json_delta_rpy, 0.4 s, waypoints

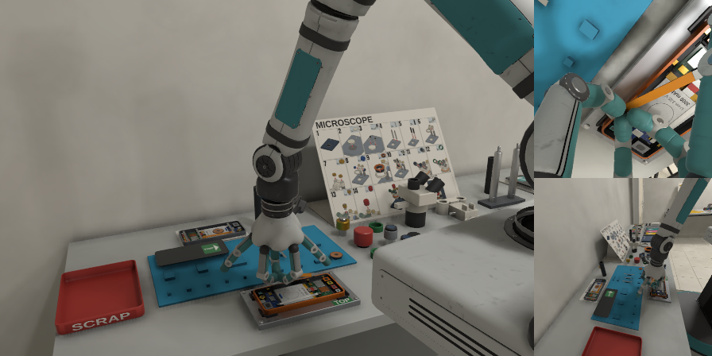R 504 159 35, 10 -1 -100, -92 39 -9, 5, tips 0 -10 132, 107 -35 135, 7 9 133, -6 8 133, -104 -34 137. Base. Camera -198 530 501, 85 -43 -31, -46 -88 -4

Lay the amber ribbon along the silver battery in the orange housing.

{"arm": {"position": {"x": -18.3, "y": 9.5, "z": -3.7}, "rotation": {"roll": 0.0, "pitch": -0.5, "yaw": 14.1}, "grip": 0.01, "thumb": {"thumb_x": 0.0, "thumb_y": 2.5, "thumb_z": -1.8}, "index": {"index_x": 0.1, "index_y": 0.1, "index_z": -0.1}, "middle": {"middle_x": -1.3, "middle_y": -1.3, "middle_z": -1.5}, "ring": {"ring_x": 0.9, "ring_y": -1.5, "ring_z": -0.5}, "little": {"little_x": -0.5, "little_y": 0.0, "little_z": -0.7}}}
